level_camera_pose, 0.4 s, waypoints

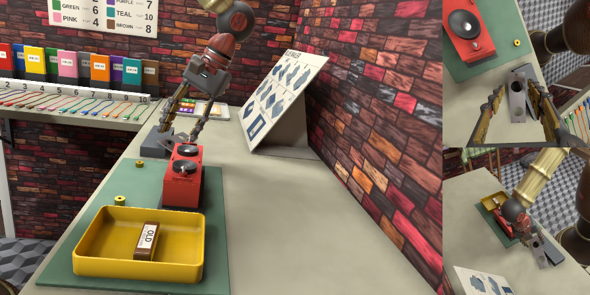R -76 229 689, -38 93 -1, -88 -35 32, 56. Camera 286, 4 35 94, 99 -12 0
R481557422462593499412465532056

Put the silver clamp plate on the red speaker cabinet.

R479561422463593499412465531033
